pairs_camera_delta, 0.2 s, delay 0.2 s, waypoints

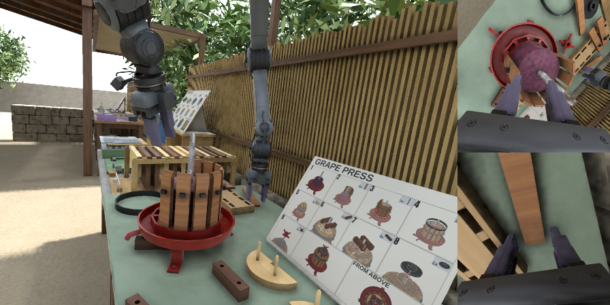R 111 190 1073, -9 98 18, 97 5 22, 53. L -162 -39 643, 7 85 52, 48 -49 73, 40. Base. Camera 396, 9 -98 -18

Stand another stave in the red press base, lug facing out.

R: position x=-1 y=+15 z=+3 rotation rx=-0.2 ry=-0.5 rz=-0.6 | L: position x=-25 y=-72 z=+2 rotation rx=+23.9 ry=+1.1 rz=-12.5
